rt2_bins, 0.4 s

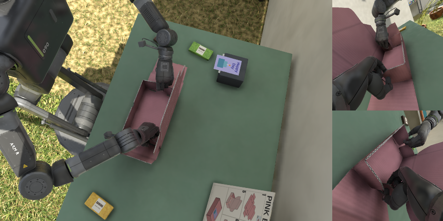R 442 -147 32, 36 -17 -92, 3 99 -17, 0, tips 19 35 107, 20 49 108, 6 46 62, -10 43 56, -22 42 51. L 402 89 41, -1 -30 -95, -29 91 -28, 0, tips 19 -36 105, 19 -51 108, 6 -44 69, -10 -40 61, -21 -40 55. Base. Camera 544 -383 1153, -7 32 -94, 96 29 3

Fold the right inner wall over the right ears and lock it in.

0 128 128 128 128 128 128 255 128 128 128 128 128 128 128 128 128 128 128 128 128 128 128 129 128 127 128 127 129 255 128 128 128 128 128 128 128 128 126 128 127 125 128 128 126 128 128 128
